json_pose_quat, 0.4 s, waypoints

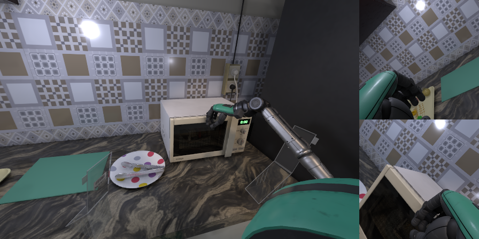R 470 -573 238, 42 4 -90, 90 8 43, 5, tips 15 37 124, 21 57 125, 4 57 125, -12 57 121, -27 59 109. L 441 228 284, 48 -14 -87, -84 22 -50, 26, tips 15 -27 124, 21 -67 126, 4 -67 125, -12 -68 122, -28 -70 109. Base. Head -40 21. Camera 95 -60 526, 69 -60 -40, -64 -76 3
{"right": {"position": [0.470, -0.573, 0.238], "rotation": [0.147, 0.658, 0.721, 0.162], "gripper": 0.005, "thumb": [0.015, 0.037, 0.124], "index": [0.021, 0.057, 0.125], "middle": [0.004, 0.057, 0.125], "ring": [-0.012, 0.057, 0.121], "little": [-0.027, 0.059, 0.109]}, "left": {"position": [0.441, 0.228, 0.284], "rotation": [0.154, -0.588, 0.767, -0.207], "gripper": 0.026, "thumb": [0.015, -0.027, 0.124], "index": [0.021, -0.067, 0.126], "middle": [0.004, -0.067, 0.125], "ring": [-0.012, -0.068, 0.122], "little": [-0.028, -0.070, 0.109]}, "base": [0.000, 0.000, 0.000], "head": [-0.700, 0.373]}

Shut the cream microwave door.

{"right": {"position": [0.479, -0.578, 0.238], "rotation": [0.143, 0.657, 0.722, 0.161], "index": [0.021, 0.056, 0.125], "middle": [0.004, 0.056, 0.125], "little": [-0.028, 0.059, 0.109]}, "left": {"position": [0.442, 0.227, 0.284], "index": [0.021, -0.069, 0.125], "middle": [0.004, -0.068, 0.125], "little": [-0.028, -0.069, 0.109]}, "head": [-0.697, 0.374]}
